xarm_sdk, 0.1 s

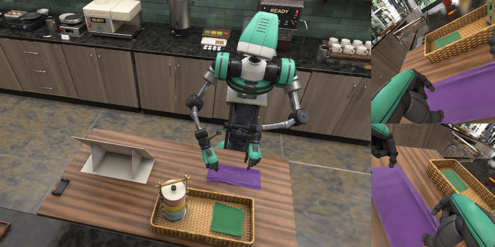R 605 -163 879, -9 14 -99, 85 53 0, 27, tips 15 18 124, 15 76 125, 7 43 74, -10 41 66, -22 39 59. L 560 27 885, 12 -15 -98, -97 -23 -8, 28, tips 15 -17 125, 15 -76 126, 6 -43 74, -10 -40 66, -21 -39 59. Base. Camera 1593 -157 2103, -73 -13 -67, -19 98 1
right.set_servo_cartesian([604.9, -163.2, 878.8, -179.7, -9.8, 121.8])
right.set_gripper_position(239)
right.move_thumb(15.2, 17.5, 124.5)
right.move_index(15.1, 75.9, 125.4)
right.move_middle(6.5, 43.2, 73.9)
right.move_ring(-10.1, 40.6, 65.8)
right.move_little(-21.6, 39.1, 59.4)
left.set_servo_cartesian([560.0, 26.5, 885.2, -175.3, -9.9, -77.5])
left.set_gripper_position(244)
left.move_thumb(14.5, -17.3, 124.9)
left.move_index(14.9, -76.3, 125.6)
left.move_middle(6.5, -43.3, 73.9)
left.move_ring(-9.9, -40.1, 65.8)
left.move_little(-21.3, -39.1, 59.5)
base.move(0.0, 0.0, 0.0)

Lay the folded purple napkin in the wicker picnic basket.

right.set_servo_cartesian([597.2, -152.0, 868.8, -178.9, -15.2, 131.6])
right.set_gripper_position(242)
right.move_thumb(15.3, 17.2, 124.5)
right.move_index(15.0, 75.8, 125.4)
right.move_middle(6.5, 43.2, 74.0)
right.move_ring(-10.2, 40.6, 66.0)
right.move_little(-21.0, 39.3, 59.2)
left.set_servo_cartesian([536.1, -10.7, 875.1, -177.4, -14.8, -65.6])
left.set_gripper_position(245)
left.move_thumb(14.7, -17.1, 124.9)
left.move_index(14.9, -76.4, 125.6)
left.move_middle(6.5, -43.3, 74.0)
left.move_ring(-9.9, -40.0, 65.7)
left.move_little(-20.8, -39.2, 59.0)
base.move(0.0, 0.1, 0.0)
